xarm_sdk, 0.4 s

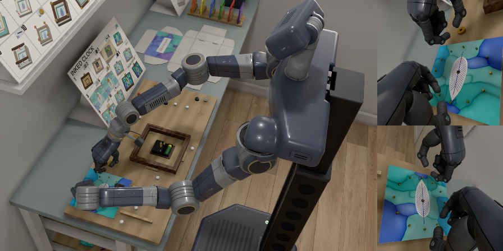R 580 191 83, 0 -1 -100, 49 87 -1, 6, tips 18 32 106, 18 63 107, 6 43 74, -10 40 66, -21 39 60. L 580 327 62, 0 0 -100, -65 76 0, 7, tips 17 -31 106, 18 -63 108, 6 -43 74, -10 -40 66, -22 -39 60. Base. Camera 95 982 1330, 16 -65 -74, -95 -30 6
right.set_servo_cartesian([580.5, 191.3, 83.4, -179.6, 0.2, 150.6])
right.set_gripper_position(57)
right.move_thumb(17.5, 31.5, 106.3)
right.move_index(17.8, 62.6, 107.4)
right.move_middle(6.1, 43.4, 74.1)
right.move_ring(-9.7, 40.3, 65.9)
right.move_little(-21.4, 39.3, 59.7)
left.set_servo_cartesian([579.7, 327.1, 62.3, -179.8, -0.1, -139.6])
left.set_gripper_position(61)
left.move_thumb(17.4, -31.1, 106.5)
left.move_index(17.9, -62.7, 108.0)
left.move_middle(6.5, -43.4, 74.3)
left.move_ring(-9.6, -40.2, 66.0)
left.move_little(-21.5, -38.8, 59.8)
base.move(0.0, 0.0, 0.0)

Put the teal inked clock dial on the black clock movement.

right.set_servo_cartesian([583.0, 193.5, 64.1, -180.1, 0.2, 150.8])
right.set_gripper_position(59)
right.move_thumb(17.5, 31.3, 106.4)
right.move_index(17.3, 62.7, 107.4)
right.move_middle(6.0, 43.2, 74.8)
right.move_ring(-9.7, 40.3, 66.0)
right.move_little(-20.6, 39.3, 59.8)
left.set_servo_cartesian([580.6, 328.4, 62.4, -179.9, 0.1, -139.4])
left.set_gripper_position(62)
left.move_thumb(17.1, -31.0, 106.5)
left.move_index(17.3, -62.7, 108.3)
left.move_middle(6.4, -43.4, 74.7)
left.move_ring(-9.7, -40.2, 66.0)
left.move_little(-21.4, -38.9, 59.9)
base.move(0.1, 0.0, 0.0)
